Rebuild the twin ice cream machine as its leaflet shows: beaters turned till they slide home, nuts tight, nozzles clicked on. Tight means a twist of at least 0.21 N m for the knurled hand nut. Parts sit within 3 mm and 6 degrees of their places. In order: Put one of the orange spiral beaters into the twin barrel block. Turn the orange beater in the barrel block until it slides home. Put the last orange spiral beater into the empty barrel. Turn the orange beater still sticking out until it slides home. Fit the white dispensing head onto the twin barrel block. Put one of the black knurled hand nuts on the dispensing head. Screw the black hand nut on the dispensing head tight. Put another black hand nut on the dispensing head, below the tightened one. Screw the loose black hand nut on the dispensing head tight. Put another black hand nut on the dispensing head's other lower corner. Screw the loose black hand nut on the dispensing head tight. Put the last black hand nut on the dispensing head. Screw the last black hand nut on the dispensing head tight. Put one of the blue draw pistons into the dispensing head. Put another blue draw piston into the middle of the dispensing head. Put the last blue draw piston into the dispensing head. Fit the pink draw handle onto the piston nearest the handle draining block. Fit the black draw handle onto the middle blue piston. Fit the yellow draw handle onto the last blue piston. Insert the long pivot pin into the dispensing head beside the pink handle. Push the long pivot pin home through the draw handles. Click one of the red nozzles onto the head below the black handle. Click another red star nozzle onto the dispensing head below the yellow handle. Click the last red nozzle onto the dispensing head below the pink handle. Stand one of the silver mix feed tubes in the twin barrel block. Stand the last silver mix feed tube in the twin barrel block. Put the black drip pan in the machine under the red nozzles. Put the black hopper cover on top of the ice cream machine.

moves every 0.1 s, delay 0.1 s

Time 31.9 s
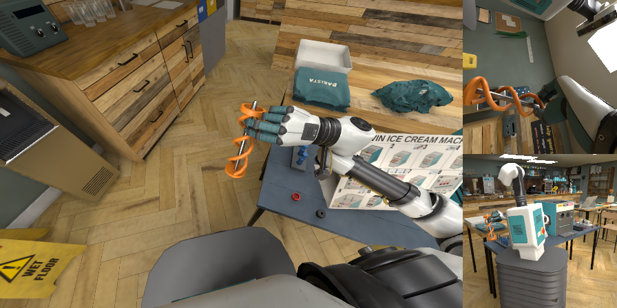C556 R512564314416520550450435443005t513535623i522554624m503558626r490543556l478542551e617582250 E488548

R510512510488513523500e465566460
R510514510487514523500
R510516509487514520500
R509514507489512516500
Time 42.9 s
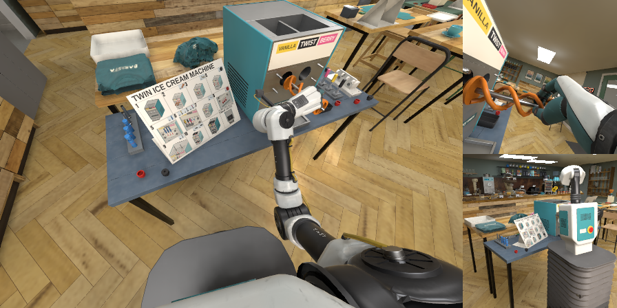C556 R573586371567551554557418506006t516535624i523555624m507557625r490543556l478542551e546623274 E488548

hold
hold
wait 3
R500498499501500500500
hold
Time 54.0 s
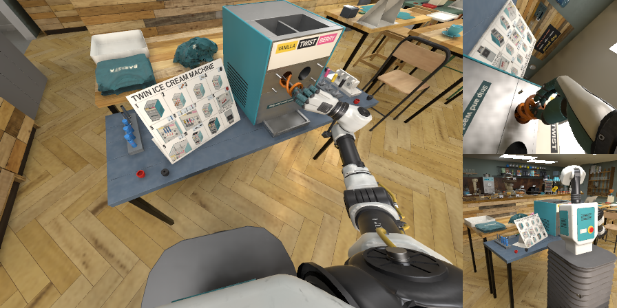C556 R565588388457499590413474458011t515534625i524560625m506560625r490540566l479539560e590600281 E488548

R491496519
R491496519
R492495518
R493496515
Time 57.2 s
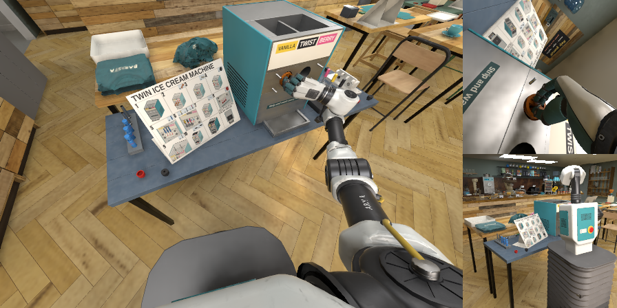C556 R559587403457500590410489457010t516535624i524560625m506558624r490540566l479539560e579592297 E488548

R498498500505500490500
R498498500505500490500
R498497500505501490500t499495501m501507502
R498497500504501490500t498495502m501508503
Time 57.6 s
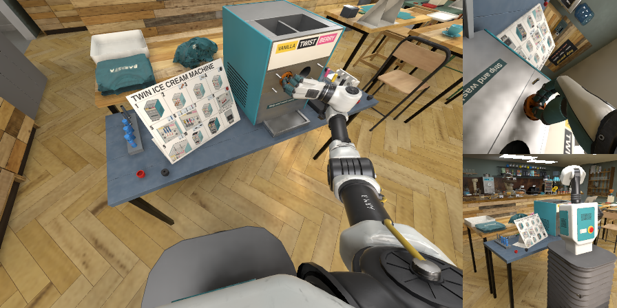C556 R559587403457499590410504457009t516535624i524560625m506558624r490540566l479539560e581592297 E488548

R498498501504500490500t498494501
R498498501504500490500t498494501m500509503
R498498500503500493500t499494501
Rm500510504
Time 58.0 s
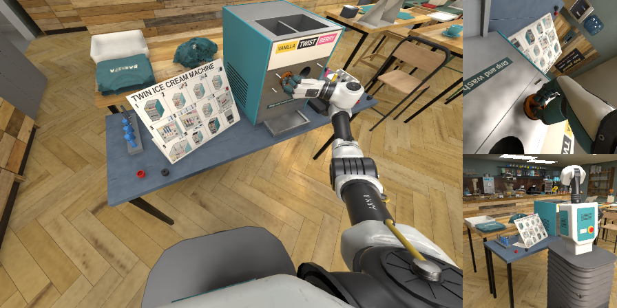C556 R559587403457500590411517457010t515534624i524560625m506558624r490540566l479539560e582591297 E488548

hold
Rt499493501m501511504
Rm501511504
R498498500501501497500
R497499501503501493500t499493502m501512505
R497499501505500490500t499492502
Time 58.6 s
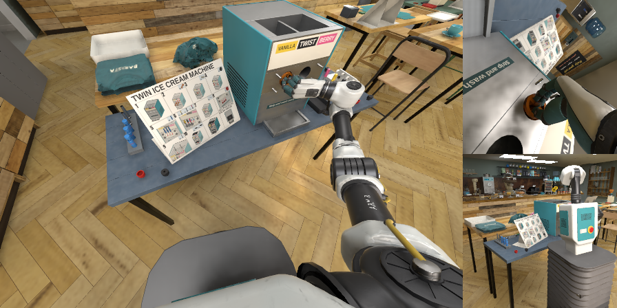C556 R559587403457500590412519458010t515534624i524561625m506558624r490540566l479539560e582591297 E488548

R498499500506500488500m500513505
R498499501506500488500
R498499501506501488500m500514504
R498498501505501488500m501514504
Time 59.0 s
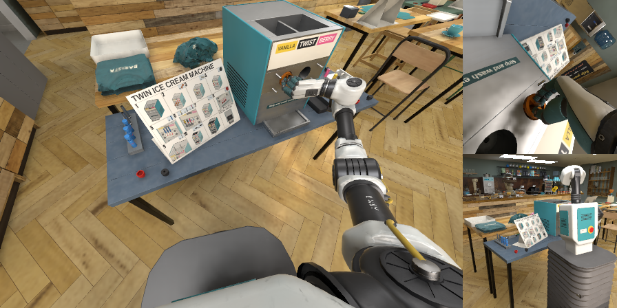C556 R559587403456499590416535459010t515534624i524561625m506558625r490540566l479539560e583591296 E488548

R497499501505501488500t498491501i500499500m501515504
R497499501506500488500
R498498499506500488500
R498497498506500488500
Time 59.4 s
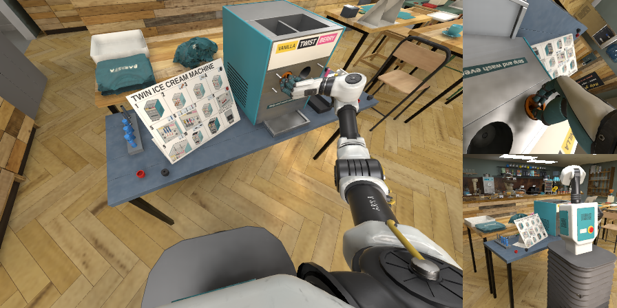C556 R559587403457499590422551463014t514532624i524560625m506562626r490540566l479539560e584590295 E488548

R498497498505500488500t500494502m500510503
R497498499505500488500t500494502
R497499500505499488500t500494502
R497499500505499490500m501509502
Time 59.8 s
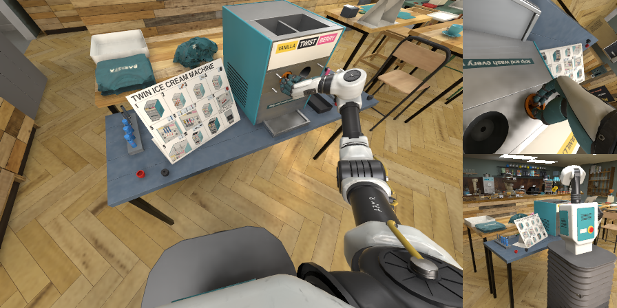C556 R559587404458500591431565468013t516533625i524560625m506562626r490540566l479539560e585591295 E488548

Rt498493501
Ri500501500m501509502
Ri500501500
Rt496493500
R497498500
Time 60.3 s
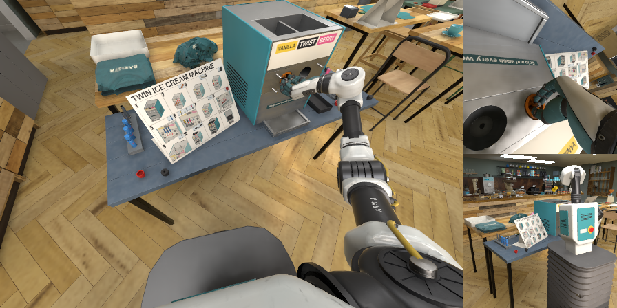C556 R559587404457500590436570470013t516533624i523560625m507561625r490540566l479539560e585591294 E488548

R497498501i501500500m500508502
R496498502t497494501
R496498503t499500500i500499500m500501500
R495498505t500506498i499497499m500497499r500500498l500500498
R495498505t501510498i499496499m499495499r500500497l501500497
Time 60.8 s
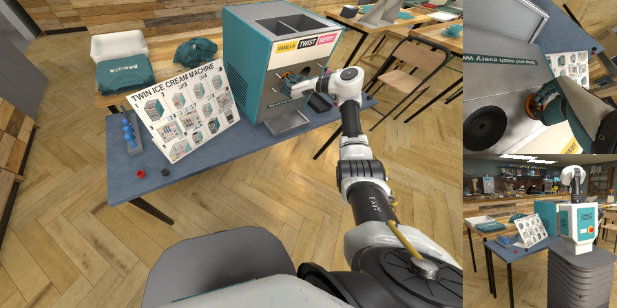C556 R558587405457500590436570470011t515533624i523559625m507560625r490540566l479539559e584590296 E488548

R496497504t501509498r500500497
R500498498t501507498r500500497l501501497
R499498498t501507498i500497499r500500497
Ri500495499m500499499r500500497l500500498
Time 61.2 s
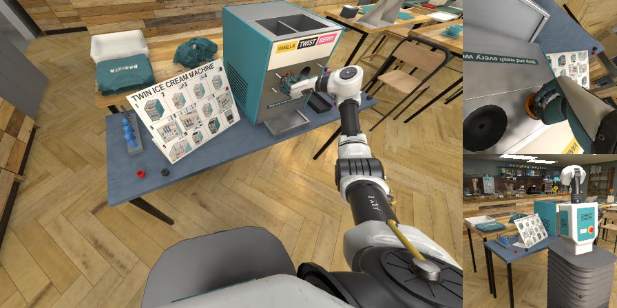C556 R558587405457500590436571470007t515536623i523559625m506556624r490540561l479540555e584590296 E488548

Rr500500497l500500498
hold
Ri499496499r500501497l500501498
R500498498t500505499i499498499r500500499l500500499
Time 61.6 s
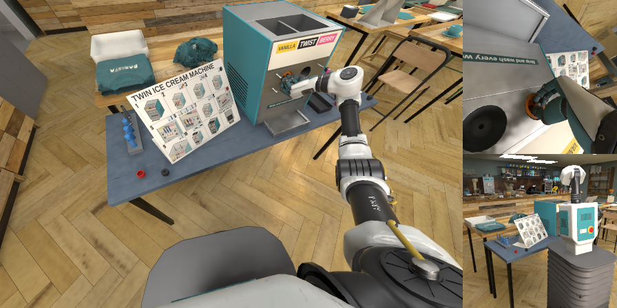C556 R558587405457500590436570470006t515536624i524559625m506555623r490540558l479540553e585590296 E488548

R503498492t500501500i500499500r500500501l500500501
R506498485t500498500i500502500m500502500
R511498475t500496500i501504500m500504500
R513494473500502502500m500505501r500500501
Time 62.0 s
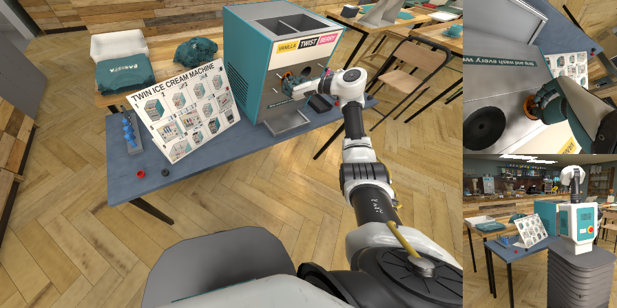C556 R561587400457500590436571470010t515534624i524560625m506557623r490540559l478540554e589591290 E488548

R515485479499505509500t500497500i500503500m500505501r500500502l501499502
R515476489498508517500t500498500i500502500m500504501l500499504
R515468498497510523500t500498500m501503501r500500502l500499504
R516464503497512527500m501502501r500500502l500500503
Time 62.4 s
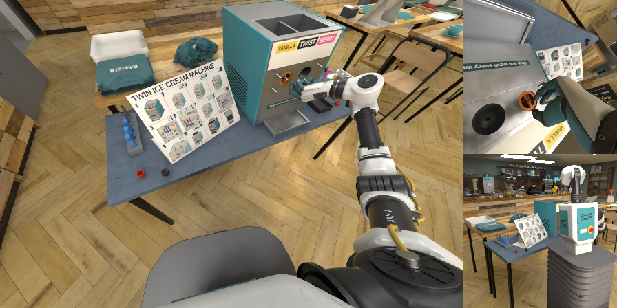C556 R567579395467495594421556475017t515531624i524564625m506562624r490540562l478539557e597591283 E488548

R517461504497513529500r500500502
R518461503497512529500m500501501r500500502
R518461503497511529500r500500502l500500501
R519461504498511529500r500500502
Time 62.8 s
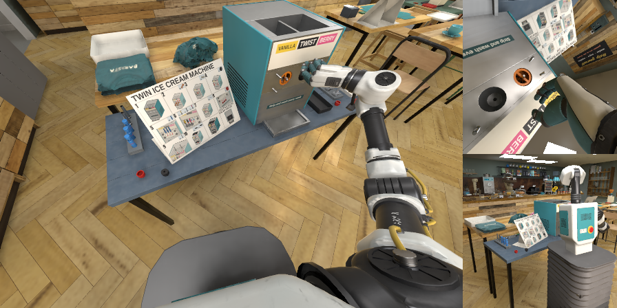C556 R575565397486491599403519488019t515530624i524564625m506564625r490540564l478539559e600589281 E488548

R519461504498511530500
R519460503498511530500
R520461502498510530500
R521461501499510530500
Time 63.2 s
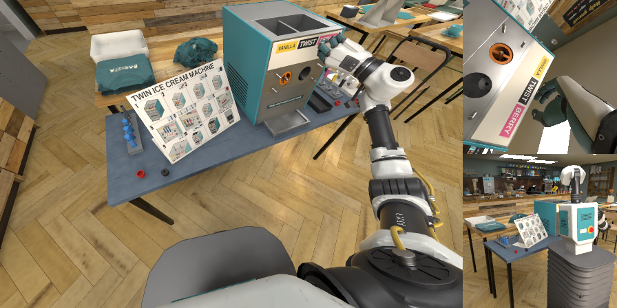C556 R584550399504493600403478502019t515530624i524564625m506564626r490540565l478539560e601588280 E488548

R521462501499510530500
R521462500500509530500
R521462499500509530500
R521463498501508530500
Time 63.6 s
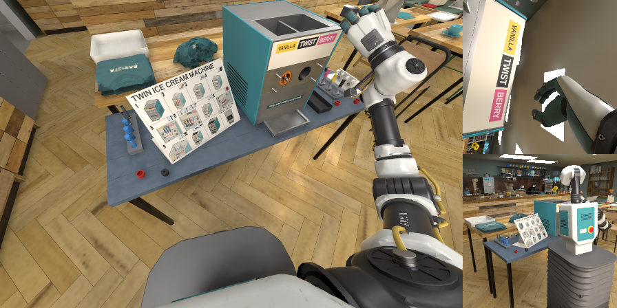C556 R594536400518499598421440514019t515530624i524564625m506564626r490540565l478539560e602586281 E488548

R519462496502506529500
R519463495502506529500
R523464494502508530500
R526465493502509531500
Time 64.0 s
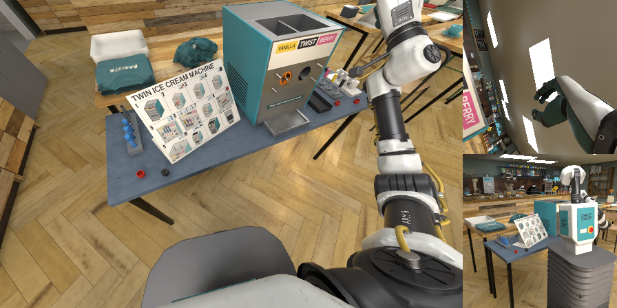C556 R603523398525507597453413518019t515530624i524564625m506564626r490540565l478539560e602584282 E488548

R526467492503509531500
R524468491504507529500
R520471490504506526500
R516477490503505521500
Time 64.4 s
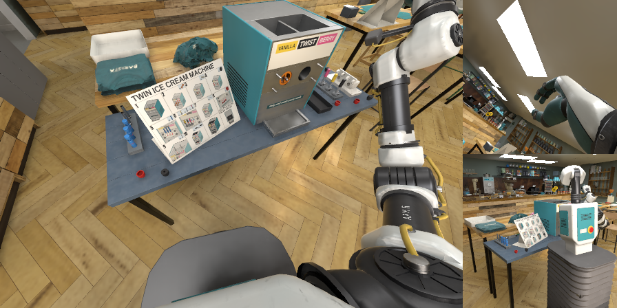C556 R614512395530515594494402517019t515530624i524564625m506564626r490540565l478539560e601581286 E488548

R511483492503504515500
R507489494502502510500
R503494497
hold
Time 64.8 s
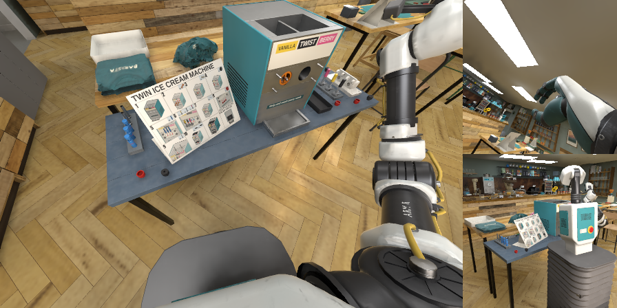C556 R617508393530517594510402515019t515530624i524564625m506564626r490540565l478539560e600580288 E488548

hold
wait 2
R498497499
hold
R498497499
